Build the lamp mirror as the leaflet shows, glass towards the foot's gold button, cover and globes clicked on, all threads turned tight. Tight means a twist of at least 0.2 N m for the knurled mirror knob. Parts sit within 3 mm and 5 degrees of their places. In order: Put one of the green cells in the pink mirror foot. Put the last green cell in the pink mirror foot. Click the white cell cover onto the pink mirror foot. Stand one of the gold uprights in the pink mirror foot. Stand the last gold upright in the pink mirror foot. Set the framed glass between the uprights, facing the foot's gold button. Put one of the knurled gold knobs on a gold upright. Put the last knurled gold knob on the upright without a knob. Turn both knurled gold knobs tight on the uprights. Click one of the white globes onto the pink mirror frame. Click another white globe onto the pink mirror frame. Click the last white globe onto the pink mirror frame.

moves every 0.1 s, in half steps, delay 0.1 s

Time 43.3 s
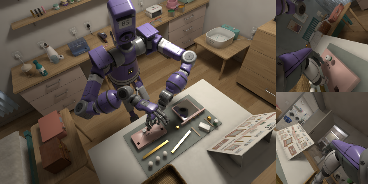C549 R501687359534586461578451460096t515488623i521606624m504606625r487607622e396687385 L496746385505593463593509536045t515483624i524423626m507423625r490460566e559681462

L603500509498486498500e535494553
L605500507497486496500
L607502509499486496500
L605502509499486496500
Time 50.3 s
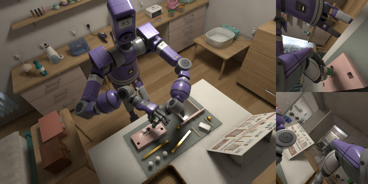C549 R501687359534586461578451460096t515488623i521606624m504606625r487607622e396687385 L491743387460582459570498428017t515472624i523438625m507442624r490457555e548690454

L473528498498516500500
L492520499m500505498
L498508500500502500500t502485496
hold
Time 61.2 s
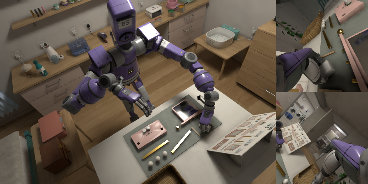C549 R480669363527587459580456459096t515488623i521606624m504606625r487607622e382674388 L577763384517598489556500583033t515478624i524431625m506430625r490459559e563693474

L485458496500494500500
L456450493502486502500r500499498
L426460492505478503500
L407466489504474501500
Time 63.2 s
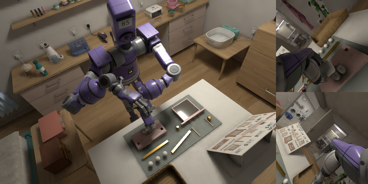C549 R480669363527587459580456459096t515488623i521606624m504606625r487607622e382674388 L484744383518598509459499591033t515478624i524431625m506430625r490458556e533687442

L470522503500486498500e455540499
L488518502t501477494r500499500e480526503
Le494510501
hold
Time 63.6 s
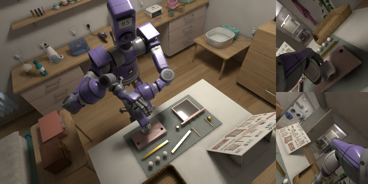C549 R480670363527587459580456459096t515488623i521606624m504606625r487607622e382674388 L478747384518598510451500587033t515478624i524431625m506430625r490457556e521694441

hold
hold
L502502500
L504506497500498500500
L504510497498496500500
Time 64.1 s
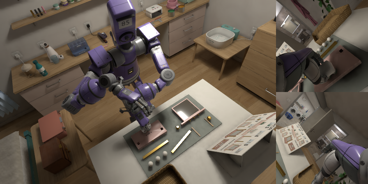C549 R480669363527587459580456459096t515488623i521606624m504606625r487607622e382674388 L478747384518598510451500587032t514478624i524431625m506430625r490457556e522695441

L502512498
L502512498
L502512498
L500510500
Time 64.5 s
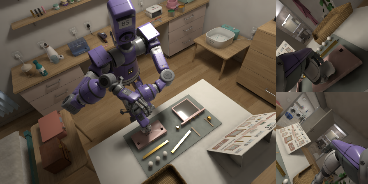C549 R480669363527587459580456459096t515488623i521606624m504606625r487607622e382674388 L479750383518598509450501586032t514478624i524431625m506430625r490457556e521696441

L500510500
L500512500
L500512500
L500512500e495514507
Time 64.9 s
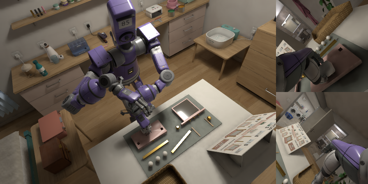C549 R480669363527587459580456459096t515488623i521606624m504606625r487607622e382674388 L479752383518598509450501586032t514478624i524431625m506430625r490457556e521697442

L500512500e495518507
L500512500e495516507
L500512500e497514505
L500506500e497508505
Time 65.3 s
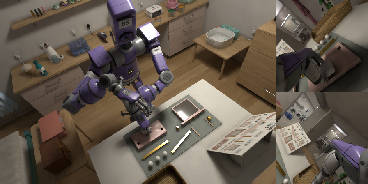C549 R480669363527587459580456459096t515488623i521606624m504606625r487607622e382674388 L479755383518598509450501586032t514478624i524431625m506430625r490457556e520700443

Le498506502
hold
hold
Lt503476493i498513497m500511496
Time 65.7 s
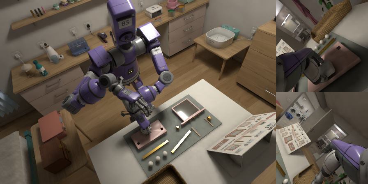C549 R480670363527587459580456459096t515488623i521606624m504606625r487607622e382674388 L479755383518598509450501586032t514478624i524431625m506430625r490457556e520701443

L500504500t504465487i497519495m500516494
L500510500t505462485i497520494m499518493
L500514500t505461485i498521493m499519493
L502518500
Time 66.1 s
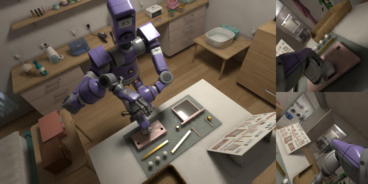C549 R480669363527587459580456459096t515488623i521606624m504606625r487607622e382674388 L478756383518598509450501586032t514477624i523431625m506430625r490457556e519702444

L502522500
L502524500
L502524502
L502524502
hold
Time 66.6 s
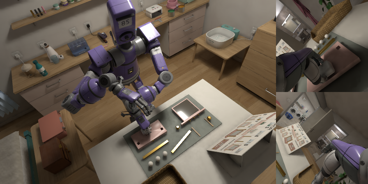C549 R480669364527587459580456459096t515488623i521606624m504606625r487607622e382674388 L478757383518598509449502586031t513478624i524432625m506431625r490457556e519702444

L502526502
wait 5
L502518502t504473492i499513496m499512496
L502510502t501494499i500503499m500503499
L502506502t500501500i500499500m500499500
L500504502t500501500i500499500
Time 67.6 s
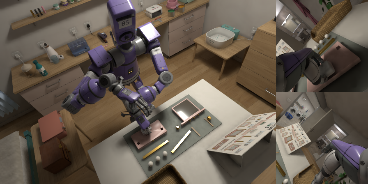C549 R480670363527587459580456459096t515488623i521606624m504606625r487607622e382674388 L479756383518598509449501586033t513479624i524431625m506430625r490457556e519702444

L500500502t500501500i500498500m500498500
L500496502t500502500i500498500m500498500
L500496500t500504500i500495500m500495500r500501502
Lt501502500r500502506
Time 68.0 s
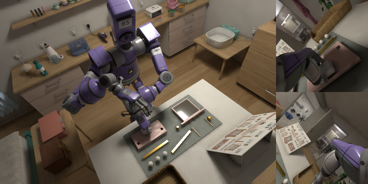C549 R480669363527587459580456459096t515488623i521606624m504606625r487607622e382674388 L479756383518598509450501586039t513482624i524428625m506428625r490457556e519702444

Lr500503507
L500500500t502499500r500502506
Lr500501504
hold
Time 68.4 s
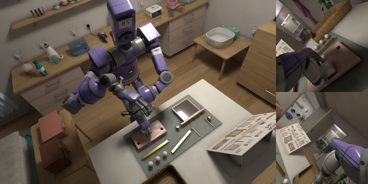C549 R480669363527587459580456459096t515488623i521606624m504606625r487607622e382674388 L479756383518598509450501586044t515483624i524424625m506424625r490460564e519702444

L500496500t500497500i500502500m500502500r500500502
L500478498t500496500i500501500m500501500
L505458495498498502500t501484497i499507499m500507498r500499499
L532452487495496505500t500499500i500500501m500500501r500499500
